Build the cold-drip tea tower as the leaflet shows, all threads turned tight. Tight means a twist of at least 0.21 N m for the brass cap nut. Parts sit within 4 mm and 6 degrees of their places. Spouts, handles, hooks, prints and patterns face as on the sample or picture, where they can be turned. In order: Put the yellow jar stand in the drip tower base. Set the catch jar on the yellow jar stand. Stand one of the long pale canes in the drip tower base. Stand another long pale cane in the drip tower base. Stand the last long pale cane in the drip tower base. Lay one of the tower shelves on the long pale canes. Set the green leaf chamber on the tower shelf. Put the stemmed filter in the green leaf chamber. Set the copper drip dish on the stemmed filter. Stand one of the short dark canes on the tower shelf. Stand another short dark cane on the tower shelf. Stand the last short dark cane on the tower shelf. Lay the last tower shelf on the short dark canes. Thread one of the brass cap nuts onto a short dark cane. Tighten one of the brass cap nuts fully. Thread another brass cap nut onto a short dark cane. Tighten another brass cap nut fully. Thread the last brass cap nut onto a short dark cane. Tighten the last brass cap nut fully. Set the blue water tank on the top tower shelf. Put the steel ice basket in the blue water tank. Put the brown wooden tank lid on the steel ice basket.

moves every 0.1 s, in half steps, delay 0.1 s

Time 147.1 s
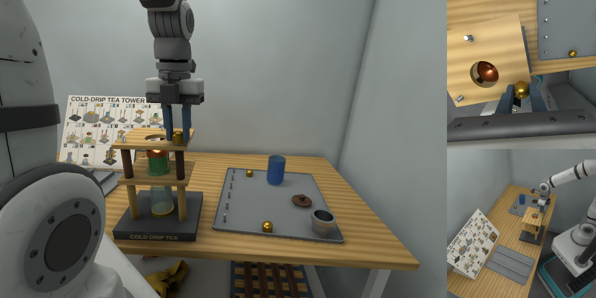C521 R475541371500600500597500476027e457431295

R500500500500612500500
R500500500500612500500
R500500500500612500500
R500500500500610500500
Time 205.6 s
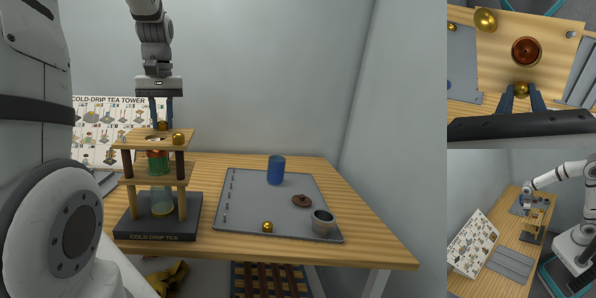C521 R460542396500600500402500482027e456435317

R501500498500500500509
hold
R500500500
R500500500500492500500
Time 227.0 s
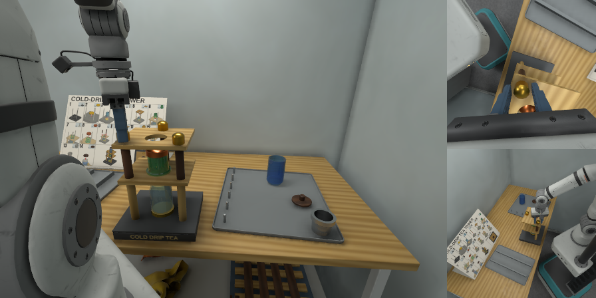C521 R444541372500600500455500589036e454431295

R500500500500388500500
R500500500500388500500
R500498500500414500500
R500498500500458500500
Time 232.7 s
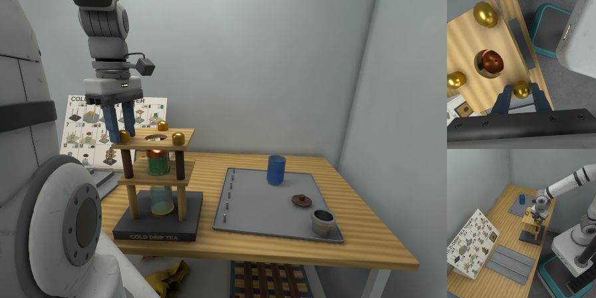C521 R443542372500600500476500403037e454431295

R500500500500390500500
R500500500500390500500
R500500500501388498500
R500500500499388497500
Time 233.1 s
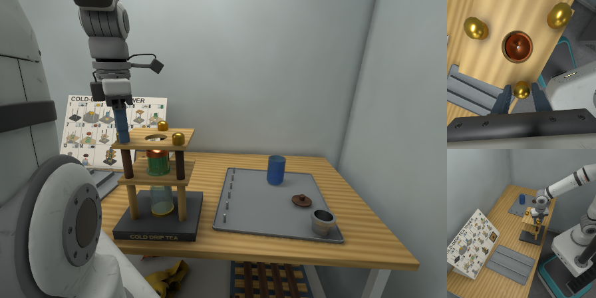C521 R443542372500600500555500417037e454431295

R501498498498388499500
R500498500500390500500
R500500500500390500500
R500500500500388500500
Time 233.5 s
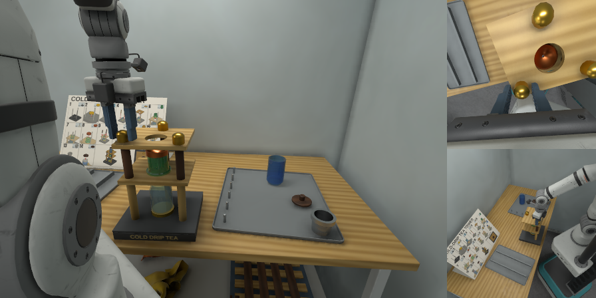C521 R443542372500600501600500495037e454431295

R500500500500388500500
R500500500500390500500
R500500500501390498500
R500500500501388498500
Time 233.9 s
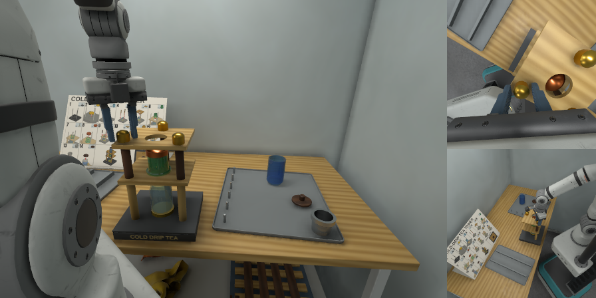C521 R443542372500600500578500563037e454431295

R500500500498388499500
R500500500498390499500
R500500500500390500500
R501498498500388500500
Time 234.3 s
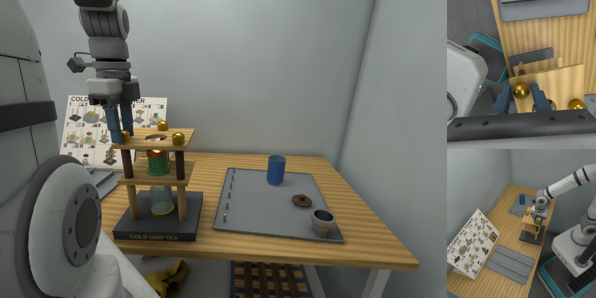C521 R443542372500600500506500600037e454431295

R501498498500388500500
R499500502500388500500
R500500500500390500500
R500500500500390500500
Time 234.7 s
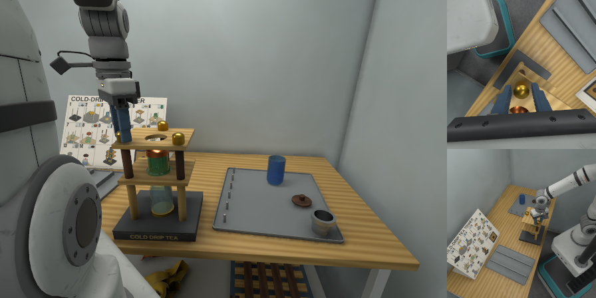C521 R443542372500600500430500571037e454431295

R500500500500396500500
R500500500500434500500
hold
hold
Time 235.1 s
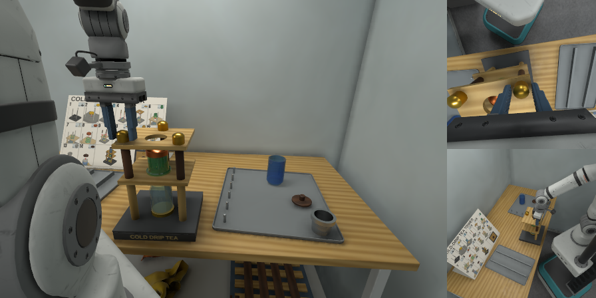C521 R443542372500600500401500510037e454431295

hold
R500500500500500500463
hold
hold
hold
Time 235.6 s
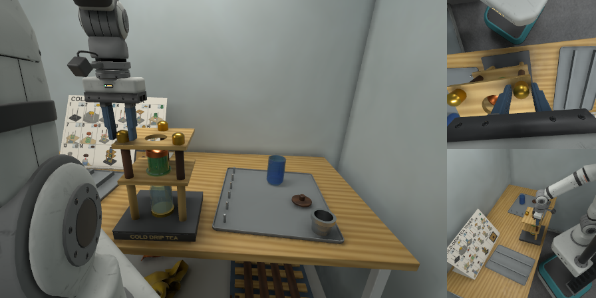C521 R443542372500600500400500509031e454431295

hold
hold
R500500500500508500500
R500500500502546501500
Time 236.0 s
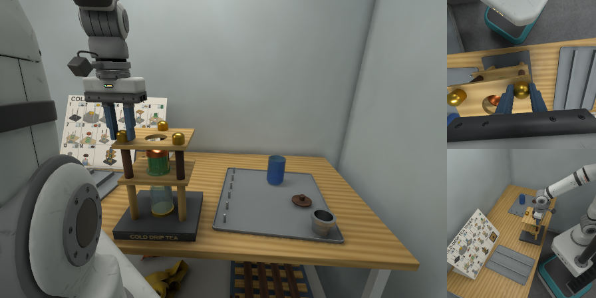C521 R444542372500600500400500509027e454431295

R499500502502588501500
R500500500500608500500
R500500500500610500500
R502500501500610500500
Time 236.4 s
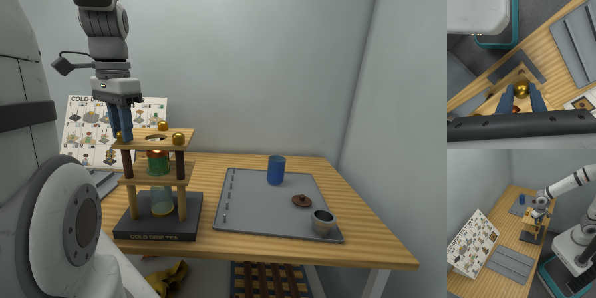C521 R444542372501600500426500567027e454431295

R502500501500612500500
R502500501502612501500
R502500501502610501500
R500500500502610501500
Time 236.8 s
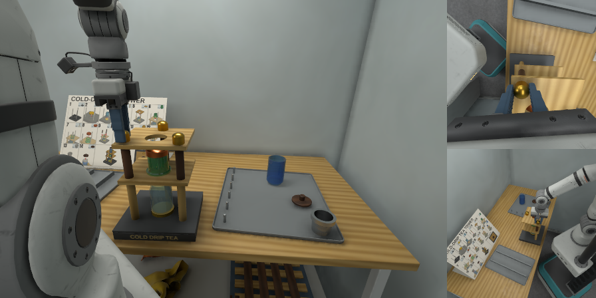C521 R444542372501600500499500600027e454431295

R500500500500612500500
R500500500500612500500
R500500500502612501500
R500500500502612501500
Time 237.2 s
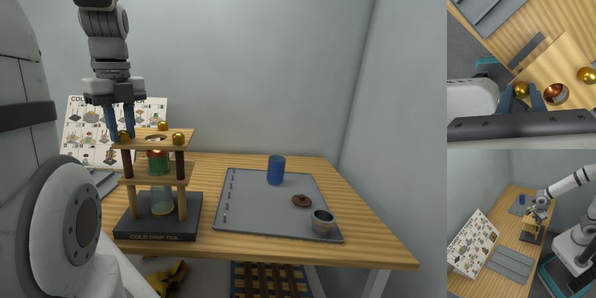C521 R444542372501600500574500568027e454431295

R500500500502612501500
R500500500500610500500
R500500500500610500500
R500500500500612500500
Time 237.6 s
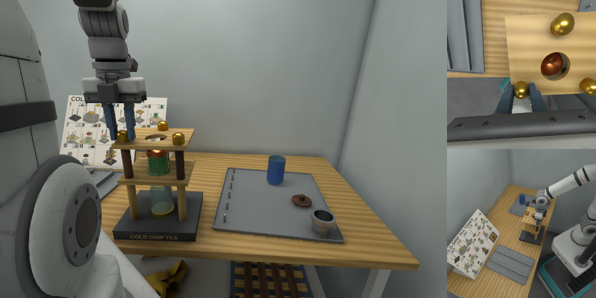C521 R444542372501600500600499491027e454431295

R500500500502612501500
R500500500502612501500
R500500500502610501500
R500500500501610503500
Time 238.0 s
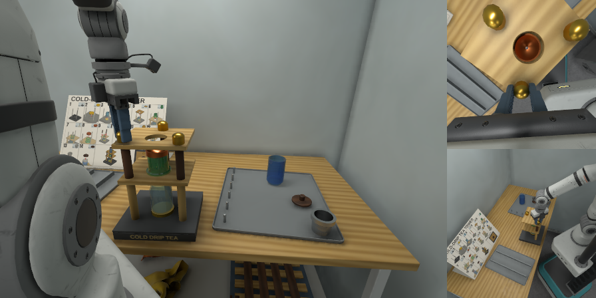C521 R444542372501600500560500420027e454431295

R500500500501612503500
R500500500502612501500
R500500500500612500500
R500500500500612500500
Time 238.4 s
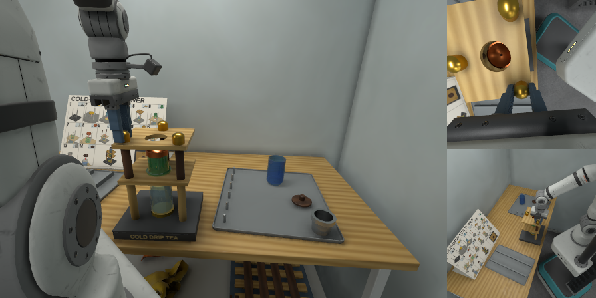C521 R444542372501600500482500402027e454431295

R500500500502610501500
R499500502502610501500
R499500502500604500500
R499500502500566500500
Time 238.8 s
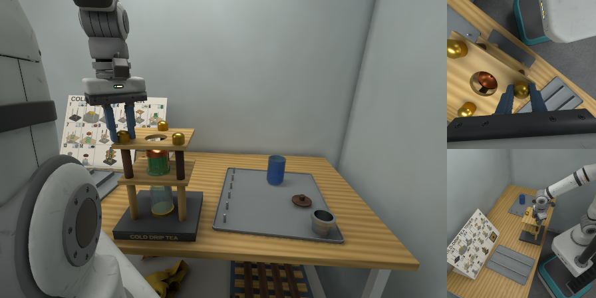C521 R444542372500600500415500447027e454431295

hold
hold
R499500502502500501500
hold
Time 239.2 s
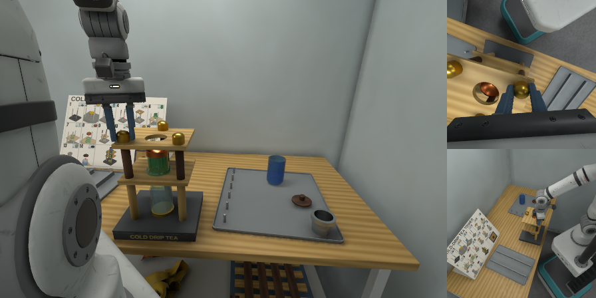C521 R444542372500600500407500464027e454431295

hold
R500500500500500500510
R500500500500500500509
hold
R500500500
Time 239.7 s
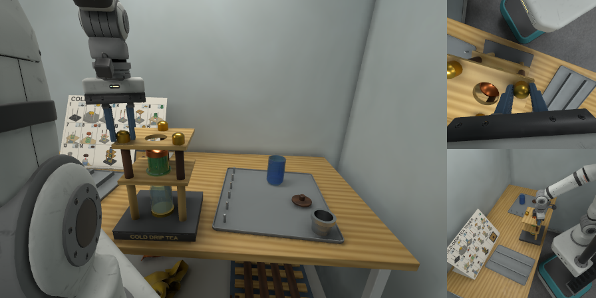C521 R444542372500600500406500465033e454431295

R500500500500492500500
R500500500500452500500
R500500500500412500500
R500500500500394500500
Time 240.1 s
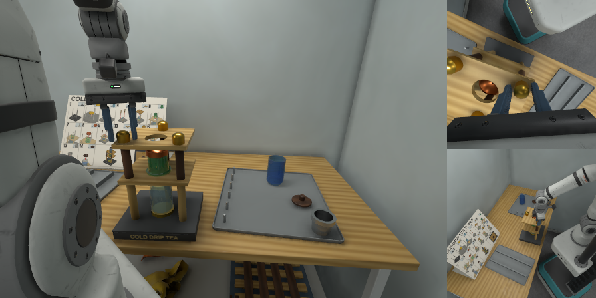C521 R444542372500600500413500451036e454431295

R500500500500390500500
R500500500500388500500
R500500500500388500500
R500500500500388500500
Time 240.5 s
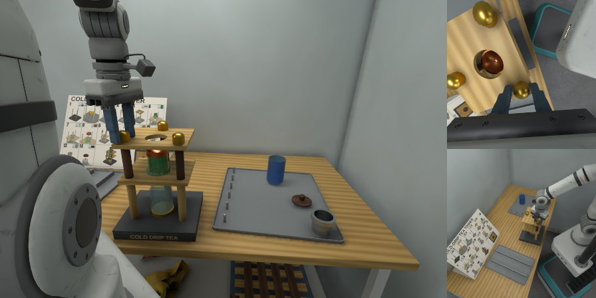C521 R444542372500600500486500401036e454431295

R500500500501390498500
R500500500501390498500
R500498500498388499500
R500498500498388499500
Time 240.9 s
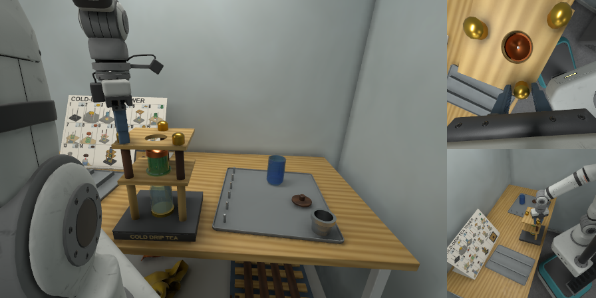C521 R443542372500600501555500417036e454431295

R500500500500390500500
R500500500500390500500
R500500500500388500500
R500500500500388500500
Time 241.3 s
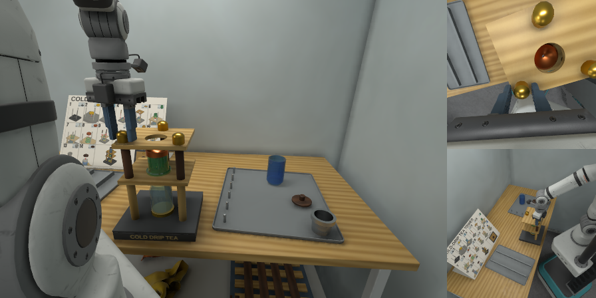C521 R443542372500600500600500495036e454431295

R500500500500390500500
R500500500501390498500
R500500500501388498500
R500500500500388500500
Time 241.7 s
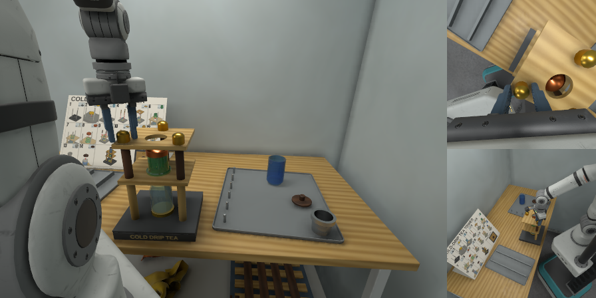C521 R443542372500600500578500563036e454431295

R500498500498390499500
R500500500501390498500
R500500500500388500500
R501500498500388500500
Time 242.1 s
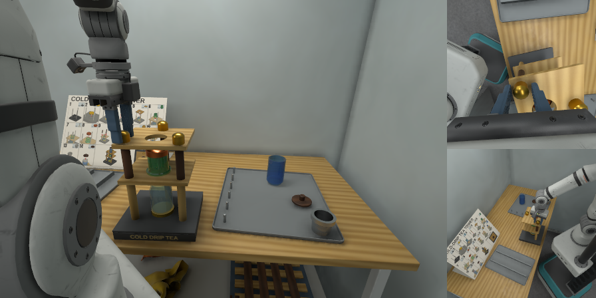C521 R443542372500600500495500600036e454431295

R502500501500388500500
R500500500500388500500
R500498500501390498500
R500500500501390498500
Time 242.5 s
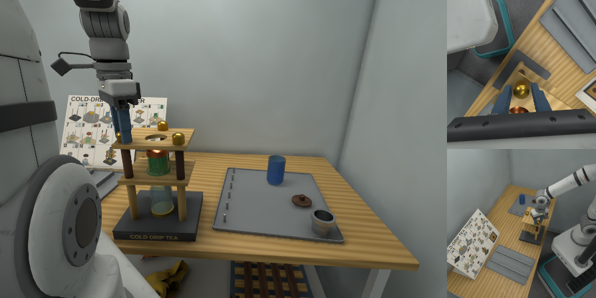C521 R444542372500600500430500571036e454431295

R500500500500396500500
R500500500500434500500
hold
hold
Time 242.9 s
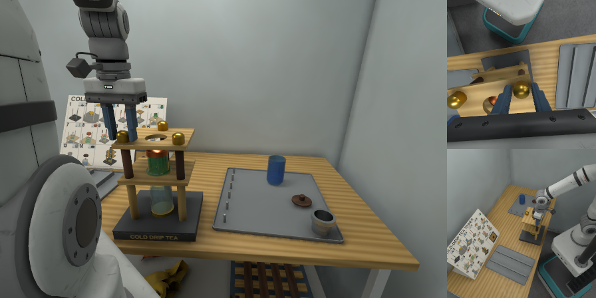C521 R444542372500600500400500509036e454431295

hold
R500500500500500500464
hold
hold
hold
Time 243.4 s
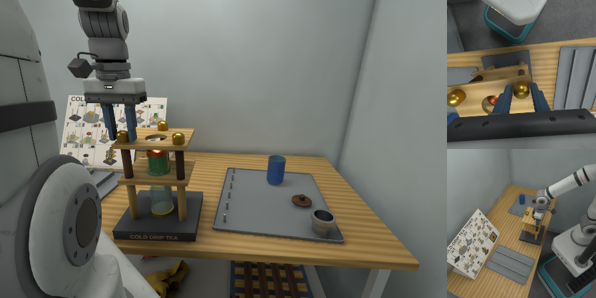C521 R443542372500600501400500508029e454431295

hold
hold
R500500500500508500500
R500500500500546500500
R500500500499588502500
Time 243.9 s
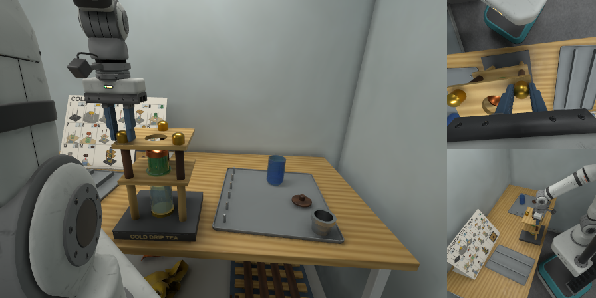C521 R444542372501600501401500511027e454431295

R500500500499608502500
R500500500500610500500
R500500500500610500500
R500500500500612500500
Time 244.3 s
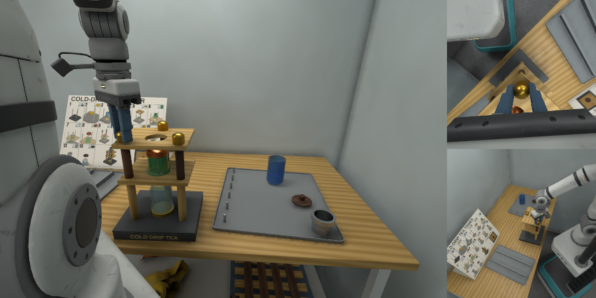C521 R444542372500600500433500574027e454431295

R500500500500612500500
R500500500502612501500
R500500500502610501500
R500500500502610501500
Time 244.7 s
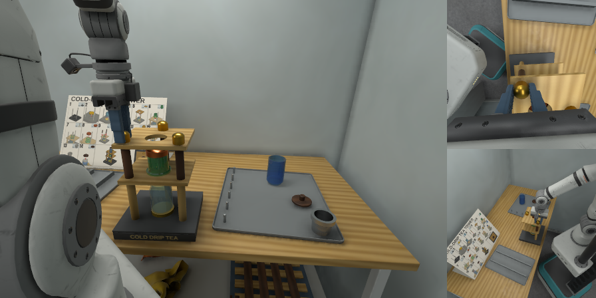C521 R444542372500600500510500599027e454431295

R500500500500612500500
R500500500500612500500
R500500500500612500500
R500500500502612501500
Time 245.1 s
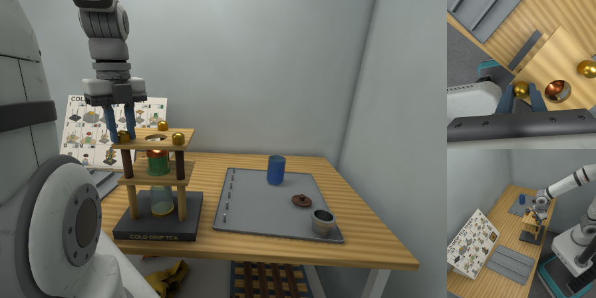C521 R444542372500600500586500551027e454431295

R500500500502610501500
R500500500500610500500
R500500500500612500500
R500500500500612500500
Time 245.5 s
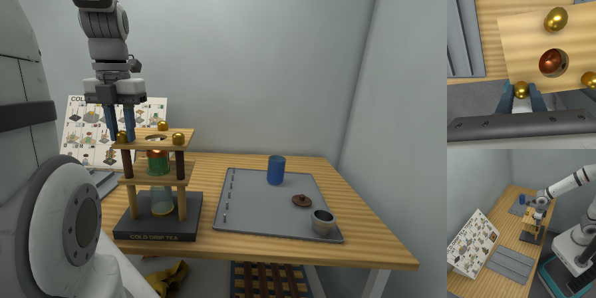C521 R444542372501600500598499481027e454431295

R500500500502612501500
R500500500502612501500
R500500500501610503500
R500500500501610503500
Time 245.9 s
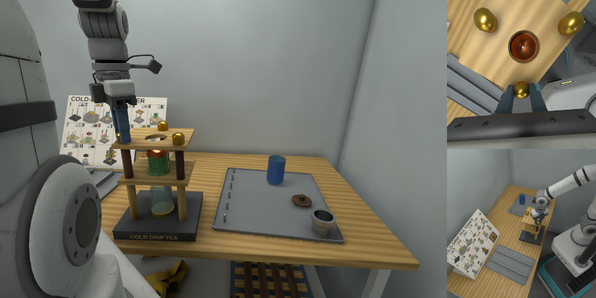C521 R444542372501600500552500414027e454431295

R500500500502612501500
R500500500500612500500
R500500500500612500500
R500500500500612500500
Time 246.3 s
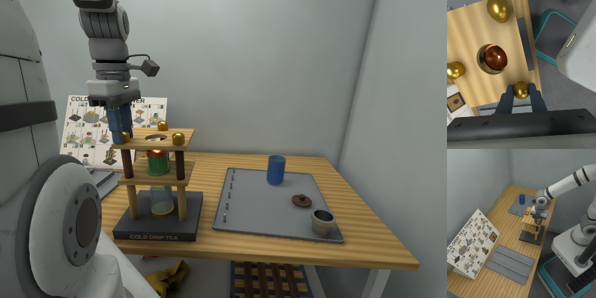C521 R443542372500600500471500404027e454431295

R500500500502610501500
R500500500502602501500
R500500500500566500500
hold
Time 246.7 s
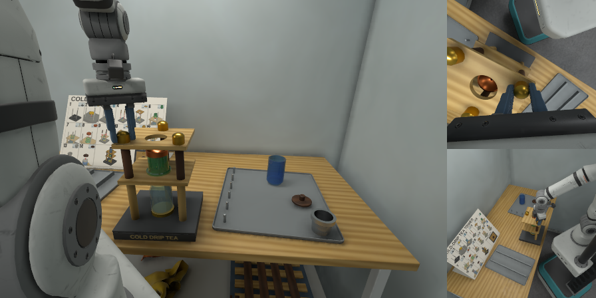C521 R444542372500600500411500454027e454431295

R500500500500504500500
hold
R500500500500500500510
R500500500500500500509
